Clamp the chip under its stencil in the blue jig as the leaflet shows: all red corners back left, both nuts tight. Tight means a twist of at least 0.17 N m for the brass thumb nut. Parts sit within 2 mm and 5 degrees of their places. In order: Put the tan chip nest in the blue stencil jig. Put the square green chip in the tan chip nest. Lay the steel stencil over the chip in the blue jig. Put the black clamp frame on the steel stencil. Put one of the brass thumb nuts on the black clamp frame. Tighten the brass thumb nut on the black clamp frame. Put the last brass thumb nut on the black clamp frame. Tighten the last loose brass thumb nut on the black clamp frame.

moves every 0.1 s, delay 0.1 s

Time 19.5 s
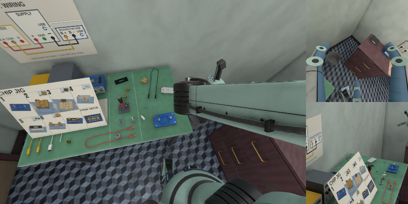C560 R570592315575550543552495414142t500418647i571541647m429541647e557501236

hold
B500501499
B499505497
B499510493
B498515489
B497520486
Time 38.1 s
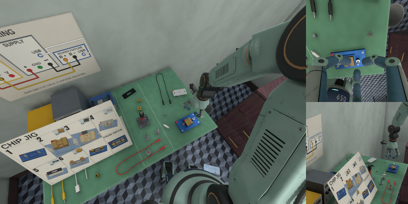C560 R558654326500600500600500490028t500477633i518511633m481511633e556518282

R506501517501462500500t500500499i498499499m502499499
R506503517500463500500t500500501i501501501m499501501
R505505517500463500500i502501502m498501502
R505508517500463500500t500500501
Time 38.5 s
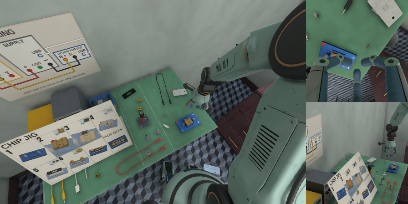C560 R561654334500600500589500545024t500479632i517510631m483510631e558521286

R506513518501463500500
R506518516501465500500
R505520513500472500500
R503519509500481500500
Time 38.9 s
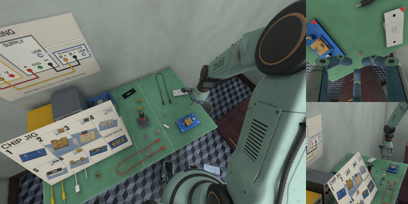C560 R563660342500600500552500586025t500479633i518510633m482510633e559527293

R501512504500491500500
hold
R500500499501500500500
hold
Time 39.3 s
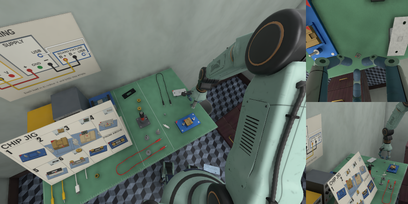C560 R564665344500600499536501593025t500479633i518510633m482510633e559531297

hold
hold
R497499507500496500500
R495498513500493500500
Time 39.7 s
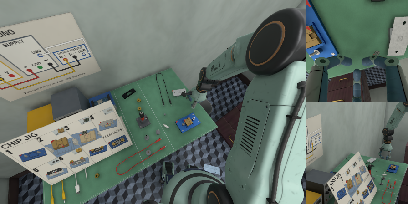C560 R564665344500600500536500593025t500479633i518510633m482510633e560531297

R494498514500493500500
R495498512500494500500
R497499507500496500500
hold
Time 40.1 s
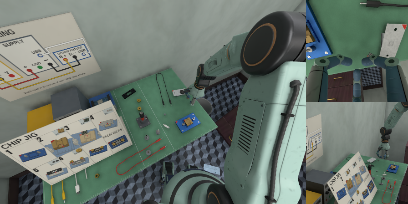C560 R561664350500600500526500597025t500479633i518510633m482510633e558532298

hold
hold
hold
R499500505501489501500
R498500510501478503500
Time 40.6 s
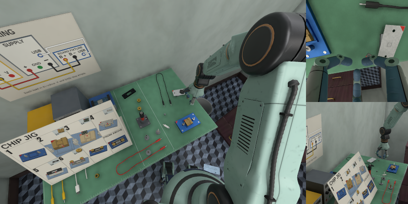C560 R561664350500600500525500597025t500479633i518510633m482510633e558533299

R497501514502470504500
R497502516504466505500
R498501514504469505500
R498501511503475503500
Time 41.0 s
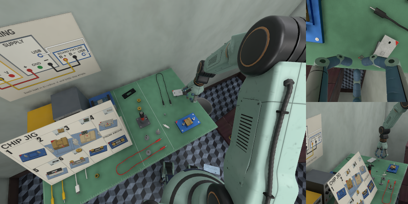C560 R560665356494600502483497598025t500479633i518510633m482510633e559535301

R499500506502486502500
R499500502
hold
hold
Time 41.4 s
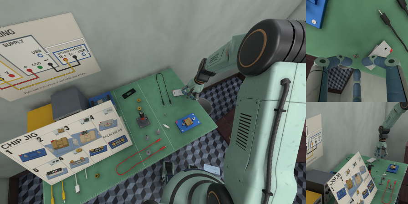C560 R559665359490599503460494592025t500479633i518510633m482510633e560537302

hold
R500509500500501500500
R501517500
R501519500500501500500
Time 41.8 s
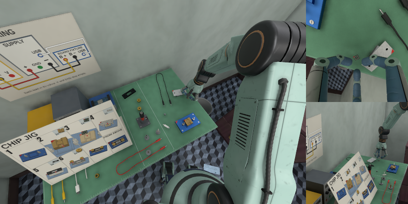C560 R559668359490599503461494592025t500479633i518510633m482510633e560538303

R501517500
R500515500
R500512500
R500507500
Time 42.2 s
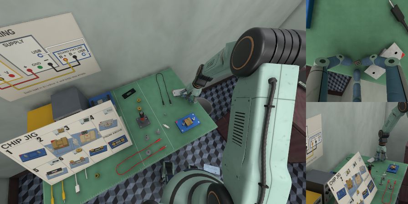C560 R559674359490599503462494592025t500479632i518510633m482510632e561543306

hold
Rt500499502
R500504500500500500500
hold
Rt500498503m499500502
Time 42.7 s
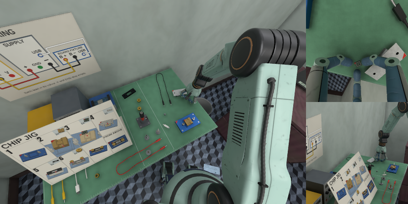C560 R559675359490600503462494592025t500480631i518510633m482511632e561543307

Rt500503502i496497500m503498501
hold
Rt500503501i495497500m503497501
Rt500503501i495498500m503497501
